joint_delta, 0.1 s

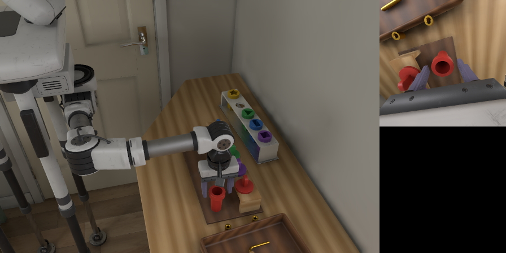R joints 92 100 -88 91 -80 92 -89, 623 -396 93, 0 -1 -100, -100 4 0, 68. Torso joints 589. Camera 378 -1072 943, 18 75 -64, 97 -24 -1

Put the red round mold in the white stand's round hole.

R500500500500500500500476
